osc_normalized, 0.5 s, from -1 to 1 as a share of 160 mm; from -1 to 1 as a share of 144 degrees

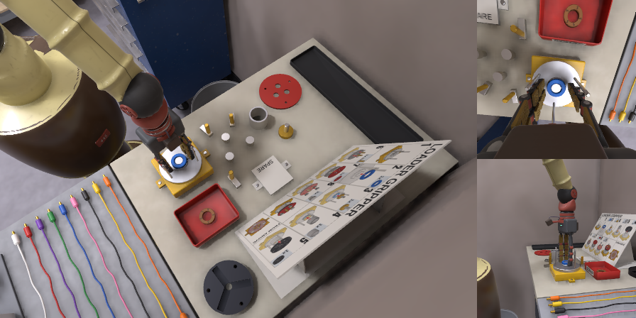R 522 11 72, 1 -1 -100, -31 -95 0, 53. Base. Camera 851 -189 784, -23 35 -91, 89 45 -5

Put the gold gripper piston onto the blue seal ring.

[0.004, 0.002, 0.139, 0.000, 0.001, 0.000, 0.20, 0.000, 0.000, 0.000]
